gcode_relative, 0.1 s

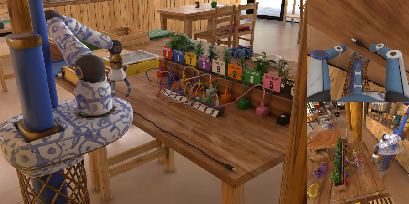R 320 288 881, 0 3 -100, 6 -100 -3, 64, tips 0 -40 146, 35 20 147, -35 20 147. Base. Camera -443 -1166 1505, 52 77 -38, 82 -57 -4

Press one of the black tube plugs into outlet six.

G91 G1 X0.0 Y0.0 Z0.0 A0.0 B0.0 C0.0 S41.6
M100 (thumb) 0.0 1.0 0.0
M100 (index) -4.0 -2.0 1.0
M100 (middle) 3.0 -2.0 1.0
